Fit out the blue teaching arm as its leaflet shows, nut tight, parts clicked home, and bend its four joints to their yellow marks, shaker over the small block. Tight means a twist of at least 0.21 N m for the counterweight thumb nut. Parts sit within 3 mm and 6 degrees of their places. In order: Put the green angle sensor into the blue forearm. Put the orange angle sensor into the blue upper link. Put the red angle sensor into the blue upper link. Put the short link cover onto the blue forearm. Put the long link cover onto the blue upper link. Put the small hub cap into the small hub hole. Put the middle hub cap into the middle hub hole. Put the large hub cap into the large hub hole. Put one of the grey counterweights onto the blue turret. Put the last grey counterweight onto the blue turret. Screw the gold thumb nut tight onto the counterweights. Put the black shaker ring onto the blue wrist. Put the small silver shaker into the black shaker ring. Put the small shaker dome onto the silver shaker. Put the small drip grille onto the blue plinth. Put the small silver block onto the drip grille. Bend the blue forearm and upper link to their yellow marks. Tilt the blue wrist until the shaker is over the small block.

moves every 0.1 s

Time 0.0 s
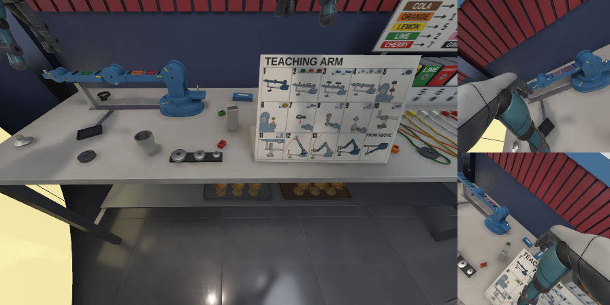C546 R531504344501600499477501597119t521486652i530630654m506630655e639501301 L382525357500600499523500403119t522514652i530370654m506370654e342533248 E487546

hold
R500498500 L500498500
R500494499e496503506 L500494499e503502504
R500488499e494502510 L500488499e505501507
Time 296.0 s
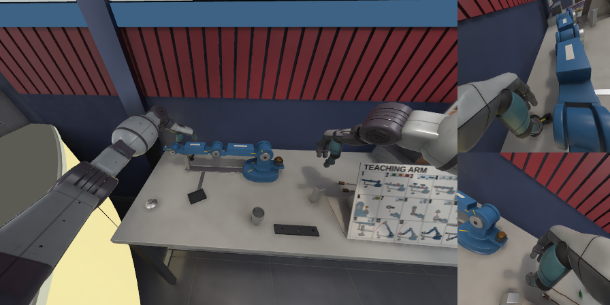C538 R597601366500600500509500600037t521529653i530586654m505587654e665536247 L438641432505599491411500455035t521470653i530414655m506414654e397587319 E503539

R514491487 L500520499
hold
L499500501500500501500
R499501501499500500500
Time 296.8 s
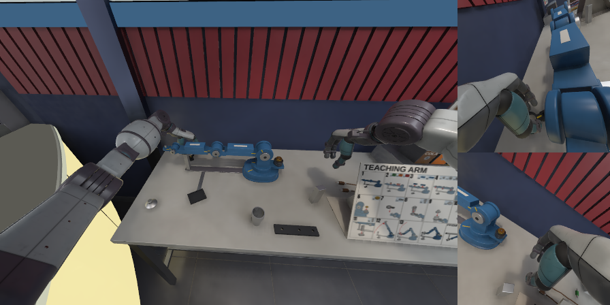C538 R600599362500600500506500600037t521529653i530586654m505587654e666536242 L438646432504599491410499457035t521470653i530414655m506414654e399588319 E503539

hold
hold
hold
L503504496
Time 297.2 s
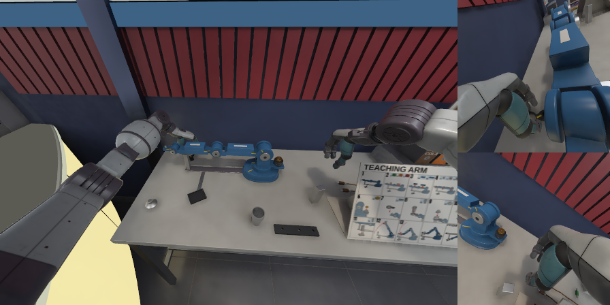C538 R600599362500600500506500600037t521529653i530586654m505587654e666536242 L438646432504599491410499457035t521470653i530414655m506414654e399588319 E503539

L505508491500501500500
L504511490
L503510493e493506494
L503511495
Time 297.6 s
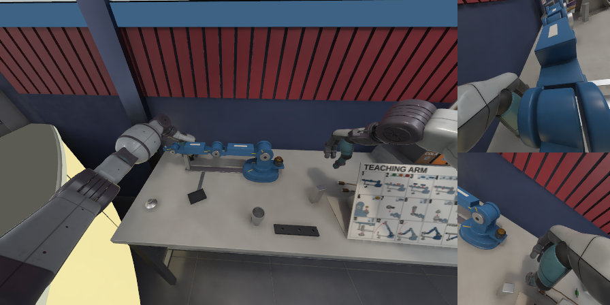C538 R600599362500600500506500600037t521529653i530586654m505587654e667536242 L440650428503600491409499457035t521470653i530414655m506414654e396592316 E503539

L502510497
R500500500 L501506499
hold
hold
Lt500499500i500501500m500501500
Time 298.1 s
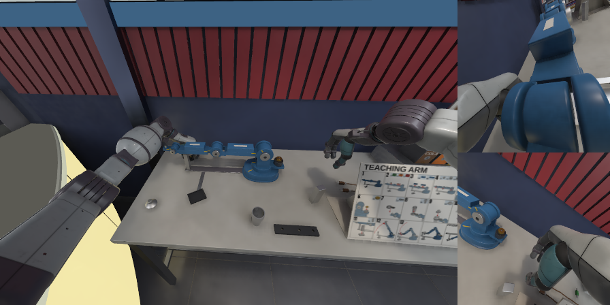C538 R600599362500600500506500600037t521529653i530586654m505587654e667536242 L440652428504599490409499457035t521470653i530414655m506414654e396593316 E503539

Lt500496500i500505500m500504500
Lt500496500
Lt500496500i500505500m500504500
Lt500497500i500505500m500504500
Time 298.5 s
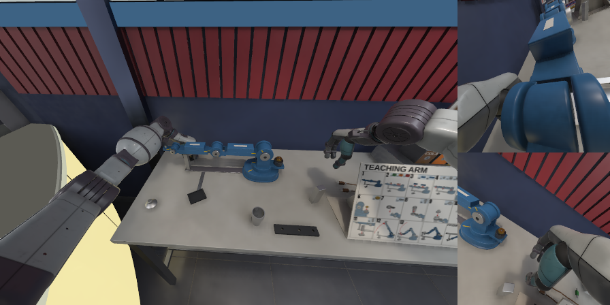C538 R600599362500600500506500600037t521529653i530586654m505587654e666536242 L440652428504599490409499457025t522465653i530420655m506419654e396593316 E503539

Lt500497500i500505500m500504500
Lt500497500i500505500m500504500
Lt500501500i499500500m500504500
Lm500504500
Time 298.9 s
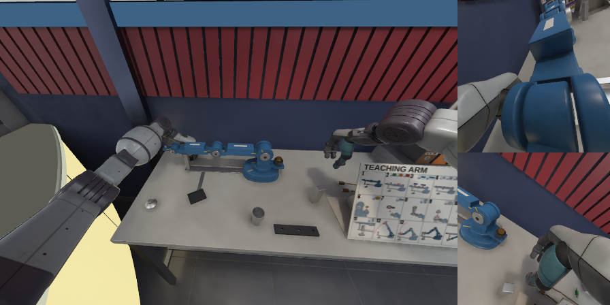C538 R600599362500600500506500600037t521529653i530586654m505587654e667536242 L440652428504599490409499457021t521465653i530423655m506424654e396593316 E503539

Lt500498500i500503499m500499500
Lt501489498i500508498m500501499
Lt501482495i500512496m500503498
Lt502478493i500514495m500506497
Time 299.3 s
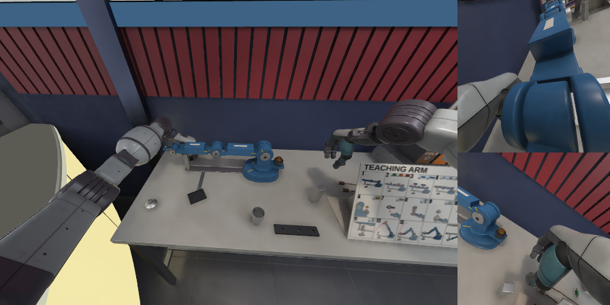C538 R600599362500600500506500600037t521529653i530586654m505587654e667536242 L440652428504599490409499457018t521463653i530425654m506424654e396593316 E503539

Lt502482495i500512496m500505498
L500500500t502487497i500510497m500504499
Li499510497
hold
Lt502486496
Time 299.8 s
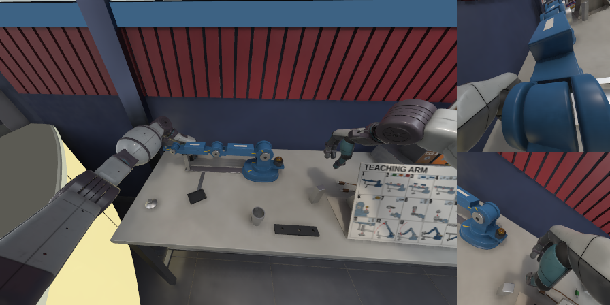C538 R600599362500600500506500600037t521529653i530586654m505587654e667536242 L440652428504599490409499458018t521463653i530425654m505424654e396593316 E503539

hold
L500500499
hold
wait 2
L500485501500498500500
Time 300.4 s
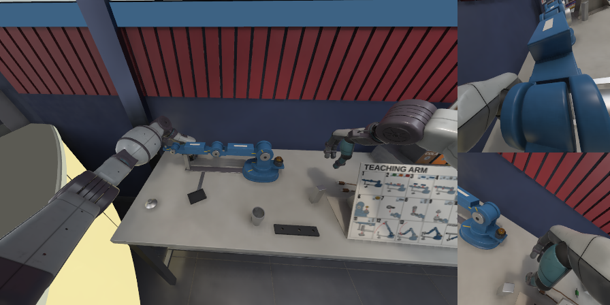C538 R600599362500600500506500600037t521529653i530586654m505587654e667536242 L440652427504599490409499457018t521463653i530424654m505424654e396593315 E503539

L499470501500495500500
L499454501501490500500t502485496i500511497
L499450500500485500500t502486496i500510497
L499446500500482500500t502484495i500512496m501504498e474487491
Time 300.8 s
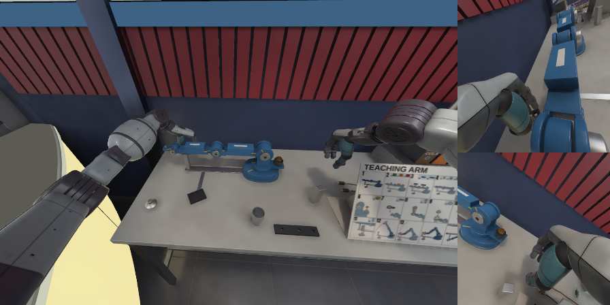C538 R600599362500600500506500600037t521529653i530586654m505587654e667536242 L440636428504600491416499446018t521462653i530425655m505424654e389590313 E503539

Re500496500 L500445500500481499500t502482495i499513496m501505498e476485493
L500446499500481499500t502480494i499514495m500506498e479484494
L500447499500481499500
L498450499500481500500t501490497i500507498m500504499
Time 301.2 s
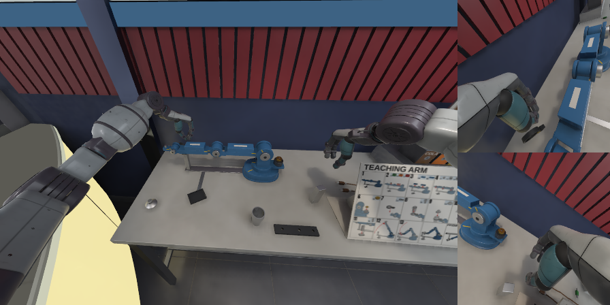C538 R600599362500600500506500600037t521529653i530586654m505587654e666535242 L440614428507599493434500425000t522449649i529434652m506429652e380583310 E503539

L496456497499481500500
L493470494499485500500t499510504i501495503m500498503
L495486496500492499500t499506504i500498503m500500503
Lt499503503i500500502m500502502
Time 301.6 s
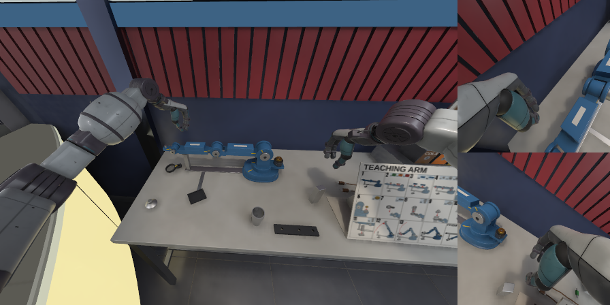C538 R600599362500600500506500600037t521529653i530586654m505587654e666535242 L438601426509599494451499413004t521454652i530431655m506429655e375580309 E503539

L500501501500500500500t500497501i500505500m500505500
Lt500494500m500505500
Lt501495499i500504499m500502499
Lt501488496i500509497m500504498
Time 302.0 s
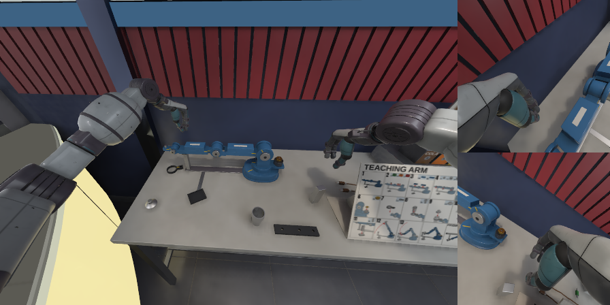C538 R600599362500600500506500600037t521529653i530586654m505587654e666535242 L438601426509599494451499413000t521451654i530435655m506435655e375580309 E503539

Lt502489497i500505498m500504498
Lt521481494i501483503m499492504
Lt545468483i503438499m498456511
Lt554455467i506406478m499410498
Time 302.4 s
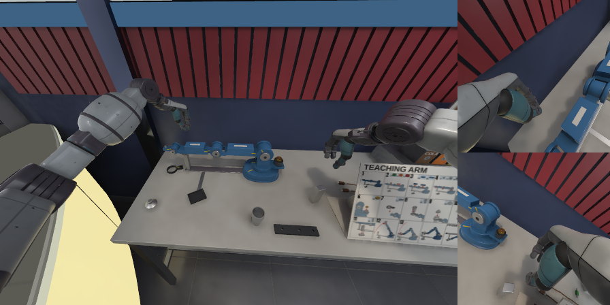C538 R600599362500600500506500600037t521529653i530586654m505587654e667535242 L438601426509599494451499413000t545433648i532410659m505421660e375580309 E503539

Lt536451455i506413461m501399475
Lt508454454m502425463
Lt495471471m502468477
Lt496488488i500499499m501494495
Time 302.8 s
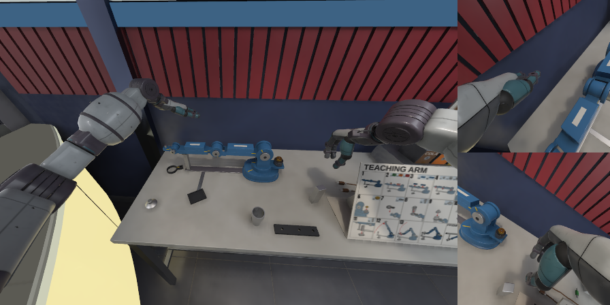C538 R600599362500600500506500600037t521529653i530586654m505587654e666535242 L438601426509599494451499413036t579377594i538324621m506316631e375580309 E503539

Lt499502503i501507508m500518515
Lt494512514i502519517m500576525
Lt484520521i503524519m501622487
Lt472521517i502526517m502605435
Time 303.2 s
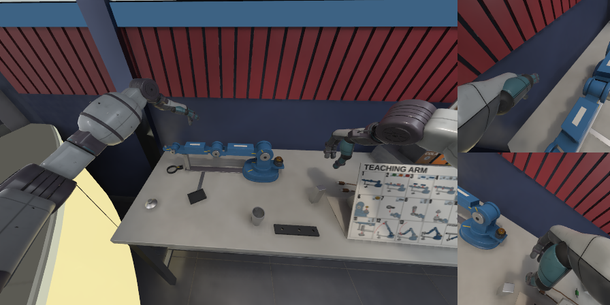C538 R600599362500600500506500600037t521529653i530586654m505587654e666535242 L438601426509599494451499413000t570387608i540342637m506400654e375580309 E503539

Lt475514509i501517510m501550428
Lt484507502i500511506
Lt496504499i499507503
Lt499505502m500500496
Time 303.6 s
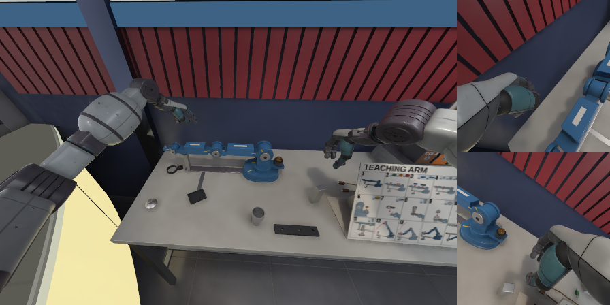C538 R600599362500600500506500600037t521529653i530586654m505587654e666535242 L438601426509599494451499413000t544400615i540361649m507450582e375580309 E503539

L497500496t500504502
L489500485
L479500473501500501500t500501500
L470500462502501501500
